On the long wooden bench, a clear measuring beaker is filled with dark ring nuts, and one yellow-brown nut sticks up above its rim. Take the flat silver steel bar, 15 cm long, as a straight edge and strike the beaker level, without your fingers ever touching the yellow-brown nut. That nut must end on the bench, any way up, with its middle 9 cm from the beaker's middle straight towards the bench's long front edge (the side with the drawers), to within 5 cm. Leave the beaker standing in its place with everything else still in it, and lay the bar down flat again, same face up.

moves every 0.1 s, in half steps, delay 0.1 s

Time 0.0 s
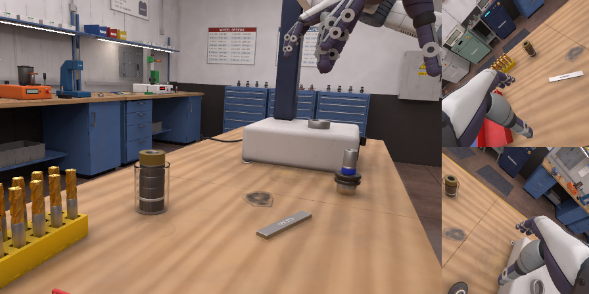C512 R554483462500600500408500539096t515488623i521606624m504606625r487607622l472604602e617441526 L544495350500600500592500461096t515512623i521394624m504394625r487393622l472396602e618499304

hold
B500502495
B500505481
B500511462
B500515446
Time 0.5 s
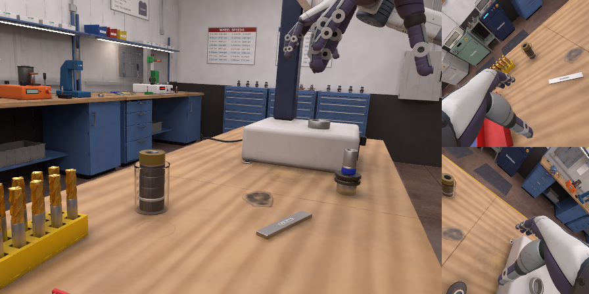C512 R554483464500600500409500541096t515488623i521606624m504606625r487607622l472604602e619441526 L542495352500600500591500459096t515512623i521394624m504394625r487393622l472396602e615499305

B499518436
B498519434
B497518437
B497514448
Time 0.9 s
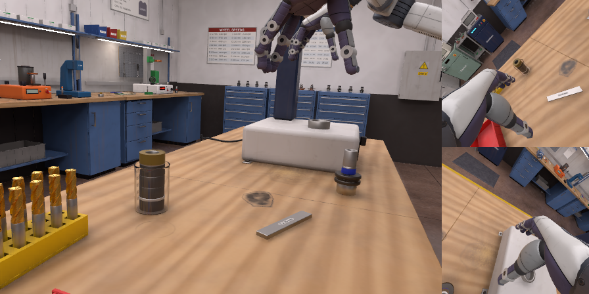C512 R559484478500600500417500555096t515488623i521606624m504606625r487607622l472604602e634441529 L529495370500600500583500444096t515512623i521394624m504394625r487393622l472396602e593499311

B498509464
B499504484
hold
hold
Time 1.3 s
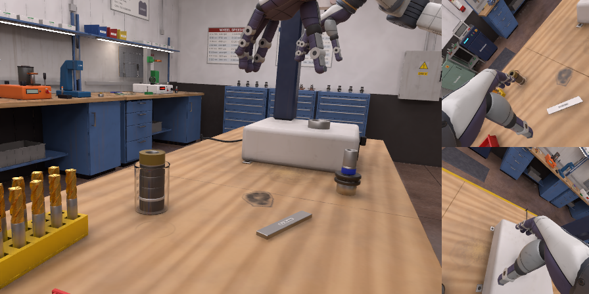C512 R565483487500600500424500565096t515488623i521606624m504606625r487607622l472604602e645441529 L523495383500600500576500435096t515512623i521394624m504394625r487393622l472396602e580498317

hold
hold
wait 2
Li499500500m500505500r500501500
Li497500500m500529496r500518501l500505503
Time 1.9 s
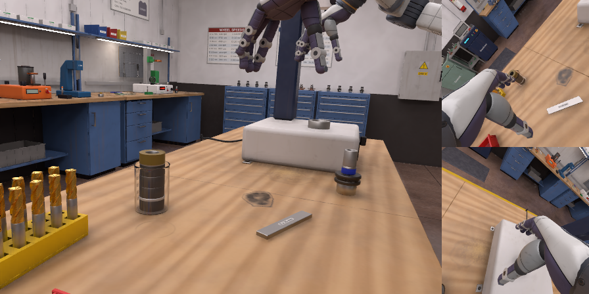C512 R565483487500600500423500564096t515488623i521606624m504606625r487607622l472604602e645441529 L523495382500600500577500436096t515512623i521394624m504394625r487393622l472396602e580499317

Li496500500m501553477r501547490l503533506
Li495500500m502552460r502562461l507560489
Lm502530456r502543450l507556460
Lr501516459l502528455
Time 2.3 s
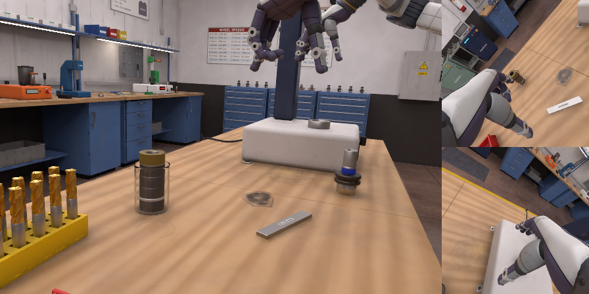C512 R565483487500600500423500564096t515488623i521606624m504606625r487607622l472604602e645441529 L523495382500600500577500436074t515512623i516395624m505452594r489454597l477447601e580499317

Lm500501489r501502481
Lm500500497l500498491
Lr500500498l501500496
L501504502t500495502i500510502r500500499l501500497
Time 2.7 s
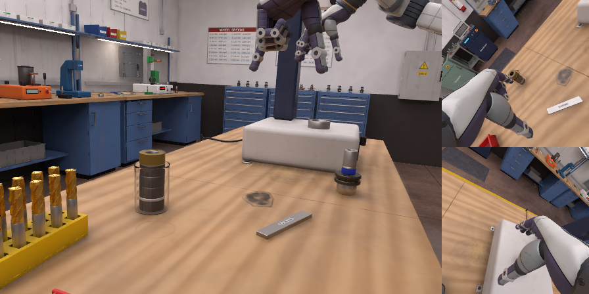C512 R565483487500600500423500564096t515488623i521606624m504606625r487607622l472604602e645441529 L523495382500600500577500436072t515512623i515395624m506456575r490460567l478461563e580499317

L505530506t500488501i500517498
L509560511500502500500t500488501i500516496
L514590517500504500500t500489498i500513487
L517606520500504500500t500490493i501512485
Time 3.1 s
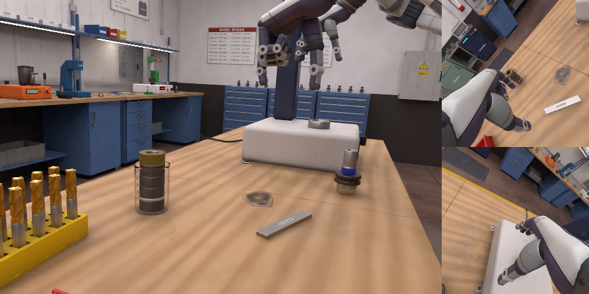C512 R565483487500600500423500564096t515488623i521606624m504606625r487607622l472604602e645441529 L524503384500600500576500435051t515500624i515413621m506456575r490460566l479461560e583502317

L517616523500506500500t500488486i501511489
L517616523500506500500t501489485i501503495e554546498
L515618524500506500500t501489489i501502499e551538498
L515616524500506500500t499499501i501504499m500500499r500500499
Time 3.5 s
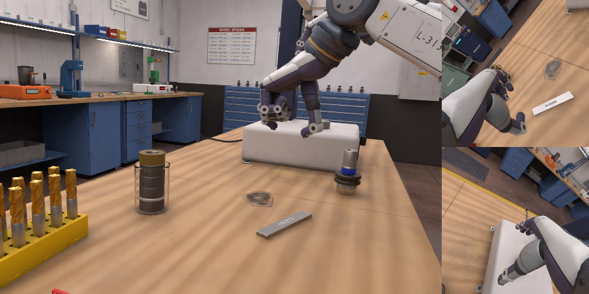C512 R565483487500600500423500564096t515488623i521606624m504606625r487607622l472604602e645441529 L527526388500600500573500432030t516485610i516424608m506456575r490460566l479461560e592513317

L514616522t499495503i501511497m500500497r500500497l500500498
L514614522501504502500t500498498i499500500m500501500r500499500l501500500
L510606521501504502500t501491494i500503499m500500499r500499499l500500499
L508594519t500502496i499495501m500500502r500500501l500500501
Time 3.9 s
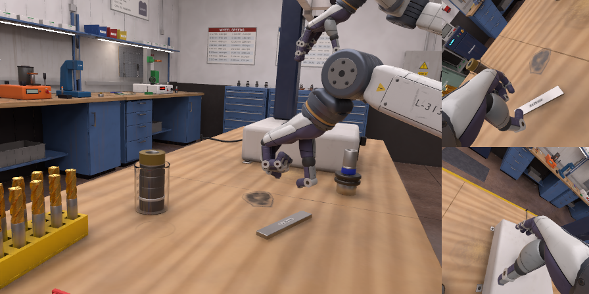C512 R565483487500600500423500564096t515488623i521606624m504606625r487607622l472604602e645441529 L530550393500600500571500430022t516480609i517430607m506457573r490460565l479461559e601520318

L507572515500502500500t500502499i500498501m500500501
L506552510t500502500i499497501
L502528506
Li500499500
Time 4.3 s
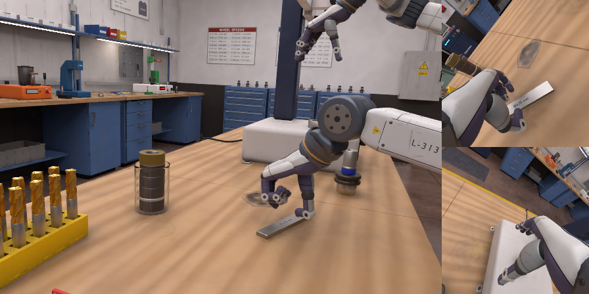C512 R565483487500600500423500564096t515488623i521606624m504606625r487607622l472604602e645441529 L532563396501600500570500429023t516480606i517427608m506457574r490460566l479461559e605525320

hold
L500500500
hold
L500502500
L502506499
L502510499
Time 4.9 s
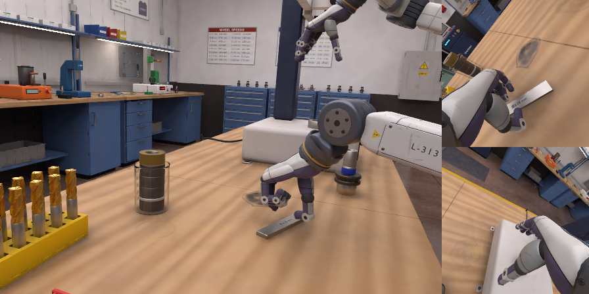C512 R565483487500600500423500564096t515488623i521606624m504606625r487607622l472604602e645441529 L532564396500600500570500429023t516479606i517427608m506457574r490460566l479461559e606525321

L502514499
L502514499
L500512500
L500512500
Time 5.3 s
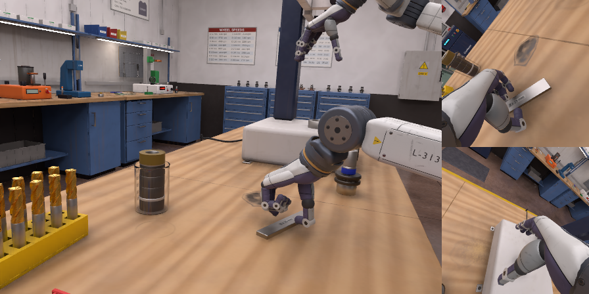C512 R565483487500600500423500564096t515488623i521606624m504606625r487607622l472604602e645441529 L532567396500600500570500429023t516479606i517427608m506457574r490460566l479461559e606526321

L500512500
L500512500
L500512500
L500512500
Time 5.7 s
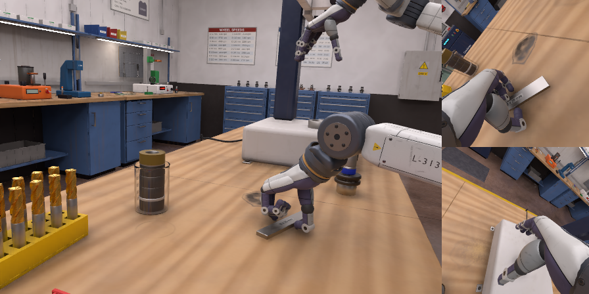C512 R565483487500600500423500564096t515488623i521606624m504606625r487607622l472604602e645441529 L532569396500600500570500429023t516479606i517427608m506457574r490460566l479461559e607526321

L500512500
L500500500
hold
L500500500
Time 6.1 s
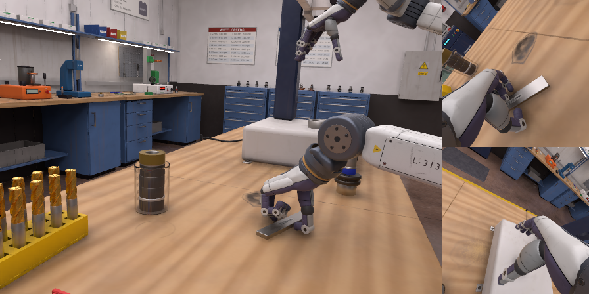C512 R565483487500600500423500564096t515488623i521606624m504606625r487607622l472604602e645441529 L532569396500600500570500429023t516479606i517427607m506457574r490460566l479461559e607527322

hold
hold
hold
Lt501495500i500504500
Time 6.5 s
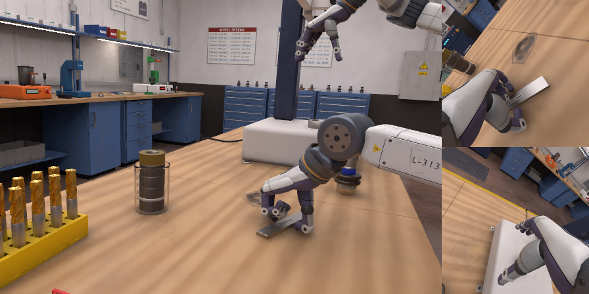C512 R565483487500600500423500564096t515488623i521606624m504606625r487607622l472604602e645441529 L532569396500600500570500429023t516479606i517427607m506457574r490460566l479461559e607527321

L500502500
Li501505500
Lt500498500i500504500
Li500504500
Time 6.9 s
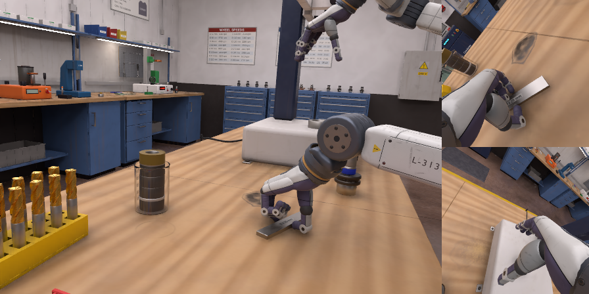C512 R565483487500600500423500564096t515488623i521606624m504606625r487607622l472604602e645441529 L532570396500600500570500429016t517475606i517431607m506457574r490460566l479461559e607527322

Lt500499500i500504501
Lt500497500i500504501
Lt501497500i501504501
Lt500501500i500501500
Lt500497498i500503498m500500499r500500499l500500499
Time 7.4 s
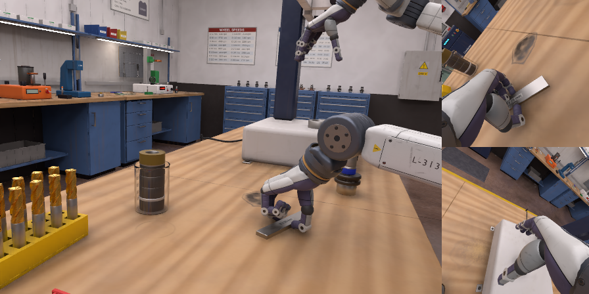C512 R565483487500600500423500564096t515488623i521606624m504606625r487607622l472604602e645441529 L532569396500600500570500429011t517473607i518436608m506457574r490460566l479461559e607527322

Lt500493497i501506497m500500497r500500497l500500497
Lt501491497i502508497l501500497
L500498500m500500497r500500497
L497486500t501491497i502510496m500500497r500500497l501499498
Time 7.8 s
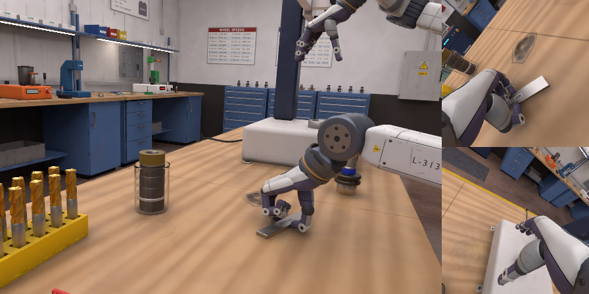C512 R565483487500600500423500564096t515488623i521606624m504606625r487607622l472604602e645441529 L532569396500600500570500429011t517472606i518436607m506457571r490460563l479461557e607527321

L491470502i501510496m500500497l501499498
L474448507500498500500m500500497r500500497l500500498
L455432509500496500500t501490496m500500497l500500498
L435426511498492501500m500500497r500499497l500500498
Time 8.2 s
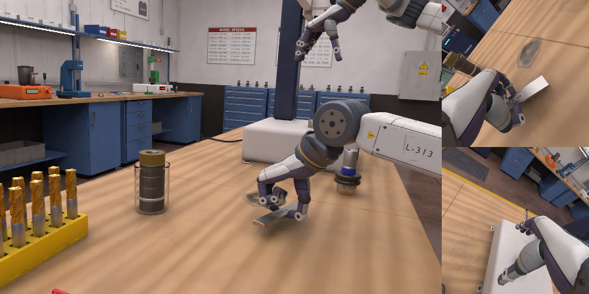C512 R565483487500600500423500564096t515488623i521606624m504606625r487607622l472604602e645441529 L530564396501600500571500429010t518472607i518436608m506457568r490460560l479460555e604525321

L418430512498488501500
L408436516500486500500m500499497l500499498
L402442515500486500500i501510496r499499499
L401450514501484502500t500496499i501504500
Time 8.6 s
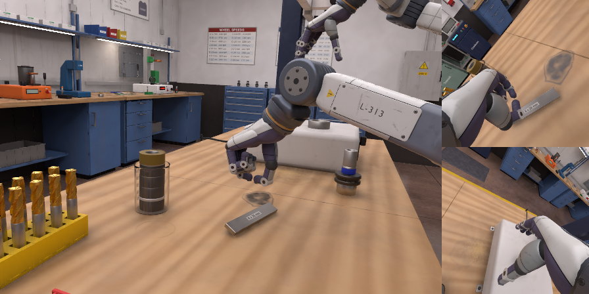C512 R565483487500600500423500564096t515488623i521606624m504606625r487607622l472604602e645441529 L512549399500600500576500435000t519463603i519445604m506456564r490459557l479459552e588520325

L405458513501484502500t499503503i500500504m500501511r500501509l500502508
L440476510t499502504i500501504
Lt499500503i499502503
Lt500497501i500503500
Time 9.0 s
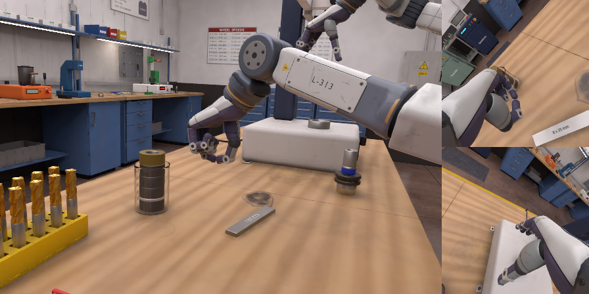C512 R565483487500600500423500564096t515488623i521606624m504606625r487607622l472604602e645441529 L497542402500600500581500442000t518464606i519447608m506457573r490460565l478461559e574515332

Lt500495500
L507506499500500500500t500508500i499488500
L521524500t498519500i497481500
L541546499t499517499
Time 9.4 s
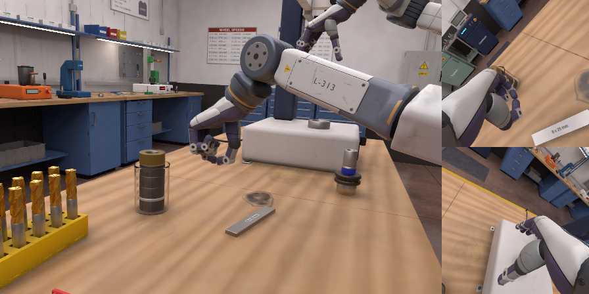C512 R565483487500600500423500564096t515488623i521606624m504606625r487607622l472604602e645441529 L498543401500600500581500442001t518465607i519442608m506457574r490460566l478461560e574515332

L559562495t499510500i498489499
L566570491
L562564489
L551556488500502500500t500501500i500499500
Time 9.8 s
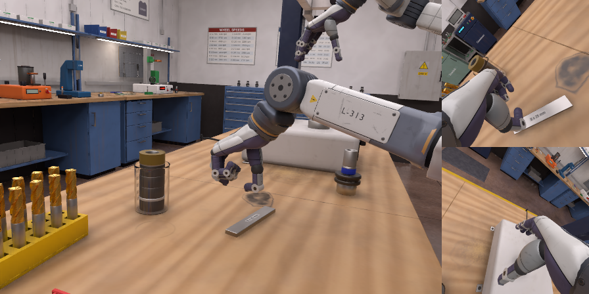C512 R565483487500600500423500564096t515488623i521606624m504606625r487607622l472604602e645441529 L509555400500600500581500442022t516479607i517427607m506457574r490460566l478461560e584520328

L536544490
L525532492
hold
L504504499
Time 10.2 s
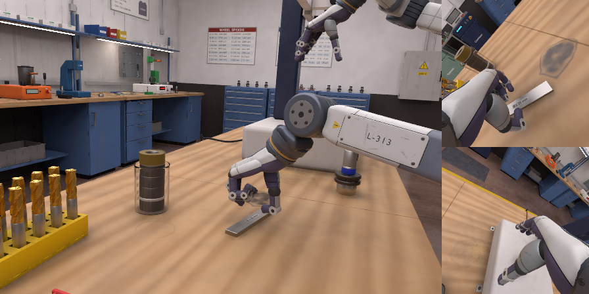C512 R565483487500600500423500564096t515488623i521606624m504606625r487607622l472604602e645441529 L516563399500600500581500441023t516480607i517426607m506457574r490460566l478461560e593524325

hold
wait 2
L500502500
L500508500
L500512500
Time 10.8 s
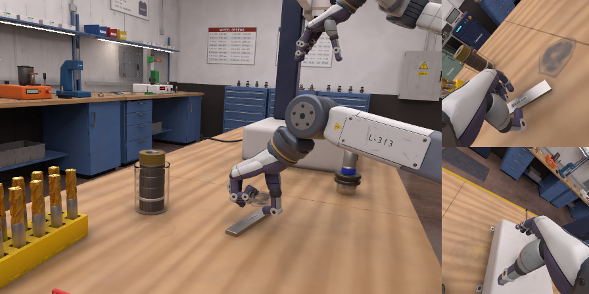C512 R565483487500600500423500564096t515488623i521606624m504606625r487607622l472604602e645441529 L516564398500600500581500441023t516480607i517426607m506457574r490460566l478461560e593524325

L500514500
L500512500
L500512500
L500512500
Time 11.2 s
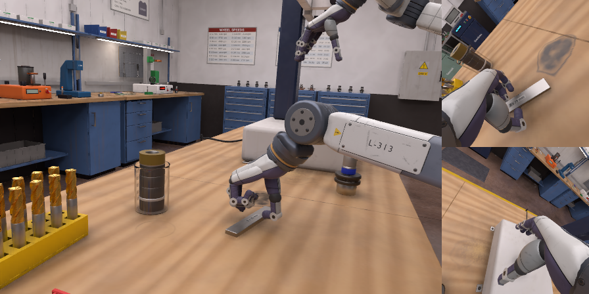C512 R565483487500600500423500564096t515488623i521606624m504606625r487607622l472604602e645441529 L517566398500600500581500441023t516480607i517426607m506457574r490460566l478461560e594525326

L500512500
L500512500
L500512500
L500512500
